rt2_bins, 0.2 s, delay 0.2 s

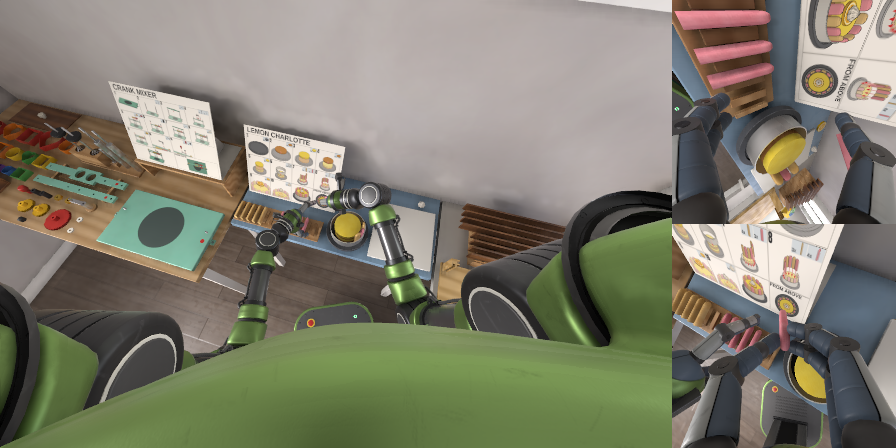R 525 -52 202, 53 19 -83, 15 -98 -13, 5, tips 0 -11 145, 12 12 146, -12 11 147. L 512 46 100, 42 -44 -79, 68 -42 60, 117, tips 0 68 146, 12 -66 147, -12 -66 147. Base. Camera 92 -8 933, 41 -6 -91, -14 -99 0

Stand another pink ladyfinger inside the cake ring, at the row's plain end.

0 125 119 127 85 96 166 255 128 128 128 128 128 128 128 128 128 130 135 115 150 166 138 19 128 128 128 128 128 128 128 128 128 128 128 128
